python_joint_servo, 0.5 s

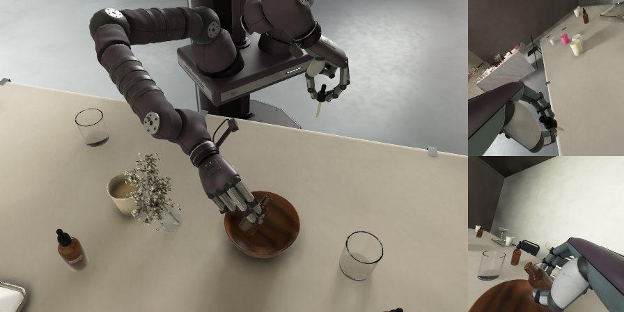R joints 75 48 72 86 76 -2 -119, 736 -429 116, 65 27 -71, 76 -28 59, 28, tips 16 18 140, 23 61 141, 5 60 141, -9 37 57, -23 36 52. L joints -68 58 -36 63 -21 86 102, 577 -133 203, 0 0 -100, -53 -85 0, 16, tips 15 -26 139, 24 -57 140, 6 -57 140, -9 -36 58, -23 -35 52. Torso joints 344. Camera 1112 -701 791, -59 35 -73, 51 86 -1
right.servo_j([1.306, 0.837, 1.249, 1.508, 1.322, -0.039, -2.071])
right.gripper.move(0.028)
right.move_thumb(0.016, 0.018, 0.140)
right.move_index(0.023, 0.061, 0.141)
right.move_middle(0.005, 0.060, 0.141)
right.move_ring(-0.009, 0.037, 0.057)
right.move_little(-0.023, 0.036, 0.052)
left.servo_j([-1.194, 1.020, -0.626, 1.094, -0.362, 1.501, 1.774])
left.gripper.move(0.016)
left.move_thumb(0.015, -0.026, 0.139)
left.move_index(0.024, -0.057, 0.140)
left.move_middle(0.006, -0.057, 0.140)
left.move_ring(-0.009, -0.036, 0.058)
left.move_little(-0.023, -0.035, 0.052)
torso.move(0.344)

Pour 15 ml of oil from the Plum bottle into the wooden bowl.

right.servo_j([1.407, 1.147, 1.624, 1.630, 0.803, -0.337, -2.152])
right.gripper.move(0.013)
right.move_thumb(0.019, 0.059, 0.125)
right.move_index(0.020, 0.040, 0.132)
right.move_middle(0.006, 0.039, 0.130)
left.servo_j([-1.193, 1.020, -0.626, 1.094, -0.363, 1.501, 1.773])
left.gripper.move(0.001)
left.move_thumb(0.016, -0.038, 0.136)
left.move_index(0.023, -0.050, 0.138)
left.move_middle(0.006, -0.053, 0.138)
left.move_ring(-0.009, -0.037, 0.058)
